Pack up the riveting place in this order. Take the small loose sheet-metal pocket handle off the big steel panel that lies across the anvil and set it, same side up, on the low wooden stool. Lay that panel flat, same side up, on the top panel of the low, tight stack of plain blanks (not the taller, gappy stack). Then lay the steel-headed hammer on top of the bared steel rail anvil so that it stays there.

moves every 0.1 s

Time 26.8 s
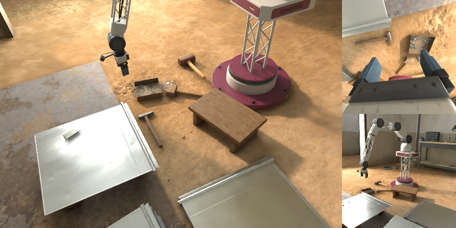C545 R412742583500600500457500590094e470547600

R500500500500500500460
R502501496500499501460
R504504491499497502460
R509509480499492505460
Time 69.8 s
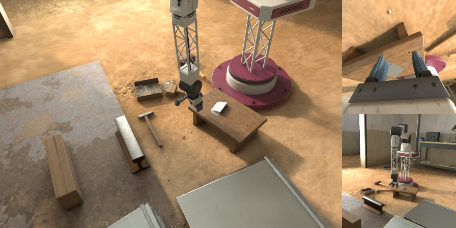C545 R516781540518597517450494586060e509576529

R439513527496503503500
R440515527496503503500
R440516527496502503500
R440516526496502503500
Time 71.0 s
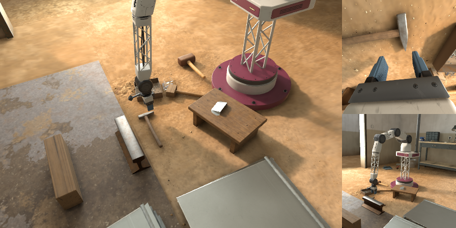C545 R444806568503600501458500591060e470602579

R473519510499501503500
R484512505500501502500
R494506502
R499502500500500501500
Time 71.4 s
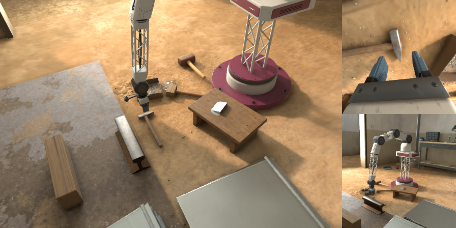C545 R435811571501600500460500592060e467609584

hold
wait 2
R500500500
R499501500
R497503499
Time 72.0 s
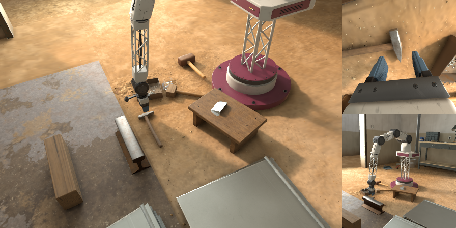C545 R435812571500600500460500591060e468609584

R493507496
R487513493
R482519491500501500500
R480523491
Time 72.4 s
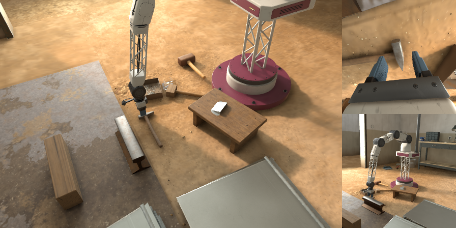C545 R429818568500600500460500592060e468616583

R484526493
R491526496
R496523498
R499517500
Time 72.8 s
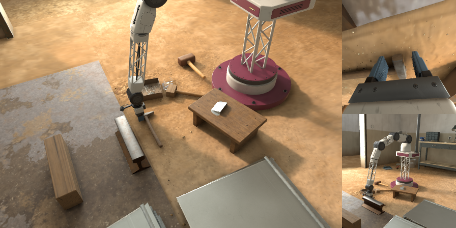C545 R426828566500600500460500592060e469628583

R500512500
hold
R501502500
hold
R501501500500500500460
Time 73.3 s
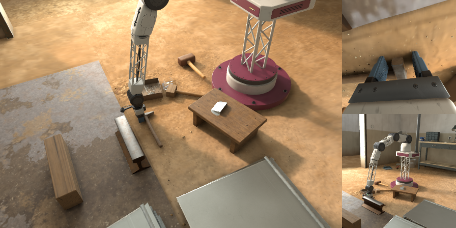C545 R426830566500600500460500592060e469631583

R500500500500500500460
R500500500500500500460
hold
hold
R500500500500500500460
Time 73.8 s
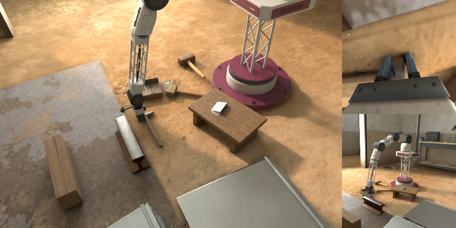C545 R426830566500600500460500592031e469631583

R500500501500500500469
hold
R500499500
R500496500
R500491500
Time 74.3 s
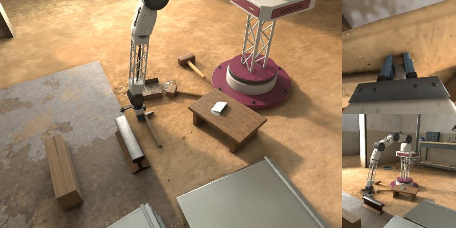C545 R426830566500600500460500592025e469631583

R500482500
R500475500
R499470499
R500472500
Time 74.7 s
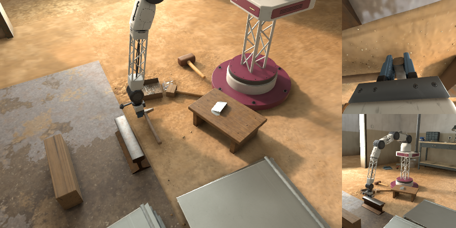C545 R426821566499600500460500592025e468621583

R499479499
R500487500
hold
R500497500
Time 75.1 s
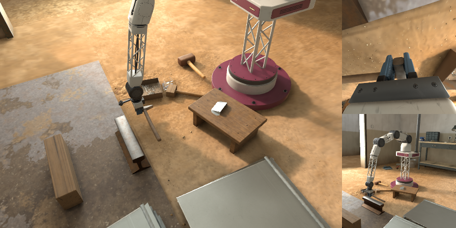C545 R426815566499600500460500592025e468615583

hold
hold
R500498500
R498495498
R496490495
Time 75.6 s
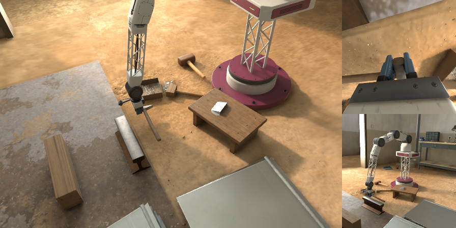C545 R425814566499600500460500592025e468615582

R492480489
R489472484
R484464479
R481461475
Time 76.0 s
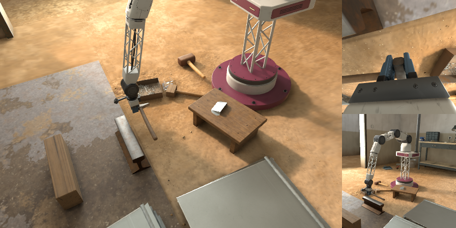C545 R421802558499600500460500592025e468606579

R477461471
R476465468
R473472465499499499500
R472479462
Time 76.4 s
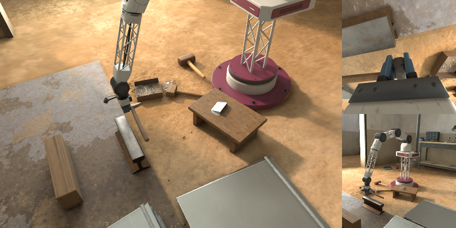C545 R412790546500600500460500592025e470597573

R470489460500499499500
R470497460500499499500
R475508466500498499500
R481514474
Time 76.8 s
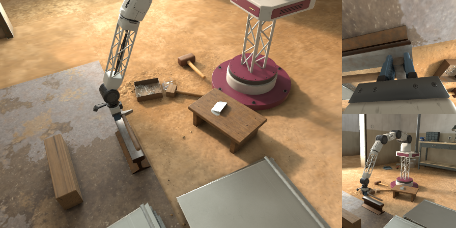C545 R401789529501600500458500591025e472605566

R489518485
R495517494499500500500
R499513499
R500508500
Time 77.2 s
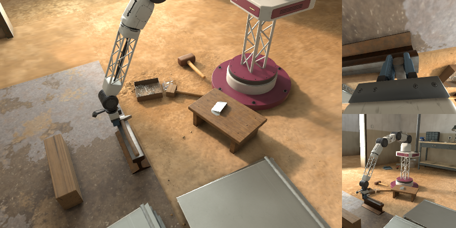C545 R398797525500600500458500591025e473615565

R500503500
hold
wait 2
R500501500500500500535
hold
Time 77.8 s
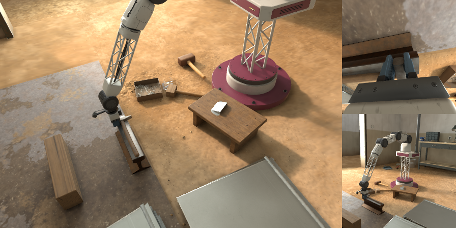C545 R398797525500600500458500591025e473616565

hold
hold
hold
hold
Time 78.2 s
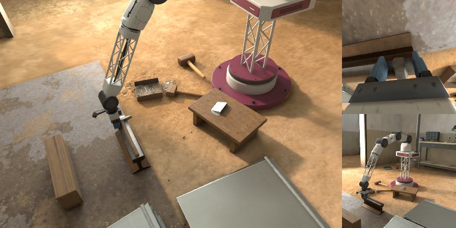C545 R398797525500600500458500591059e473616565

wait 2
R500497500
R500492500
R501481500
R502470501
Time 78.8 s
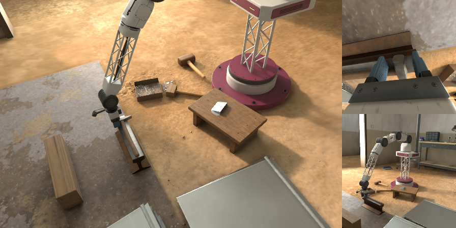C545 R398794525500600500458500591060e473612565

R503460502e497455498
R508456504
R511455505
R513457506
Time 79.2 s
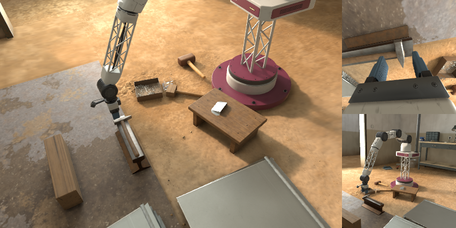C545 R400778526500600500458500591060e472592565

R512465506
R507476504
R505488502
hold
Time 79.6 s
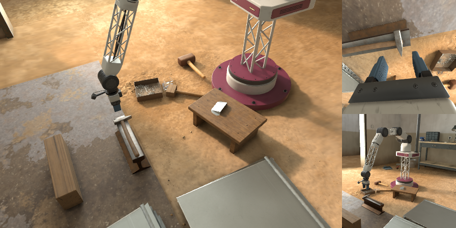C545 R405765529500600500458500591060e474580566

hold
hold
hold
hold
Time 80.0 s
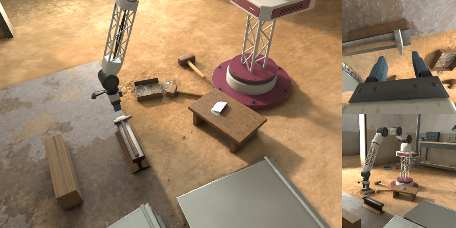C545 R405765529500600500458500591060e474579566

hold
hold
hold
hold
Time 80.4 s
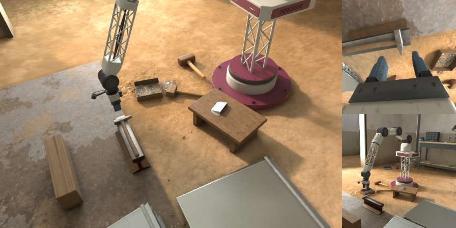C545 R405765529500600500458500591060e474579566

done
